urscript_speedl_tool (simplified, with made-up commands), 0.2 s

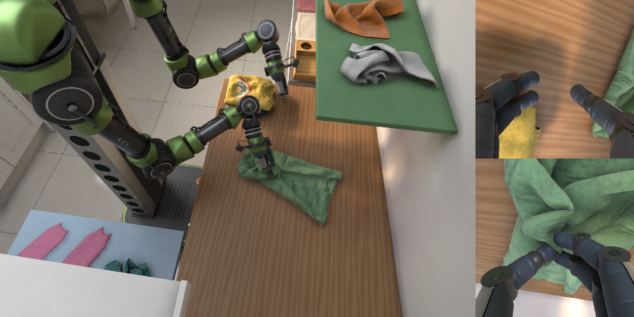R 117 905 511, 41 88 -23, 11 20 97, 0, tips 0 -7 146, 12 7 146, -12 5 148. L 182 824 785, 34 90 -26, -5 -26 -96, 32, tips 0 25 146, 12 -24 147, -12 -24 147. Base. Camera 1766, 0 86 51, 100 0 0

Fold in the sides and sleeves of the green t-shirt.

right: speedl(in_tool([0.004, 0.020, 0.019, 0.05, -0.02, -0.02]), a=5)
right: rq_move(255)
right: set_thumb([0.000, 0.000, 0.000])
right: set_index([0.000, 0.000, 0.000])
right: set_middle([0.000, 0.000, 0.000])
left: speedl(in_tool([0.000, 0.000, 0.000, 0.00, 0.00, 0.00]), a=5)
left: rq_move(191)
left: set_thumb([0.000, 0.000, 0.000])
left: set_index([0.000, 0.000, 0.000])
left: set_middle([0.000, 0.000, 0.000])
set_base([0.000, 0.000, 0.00])
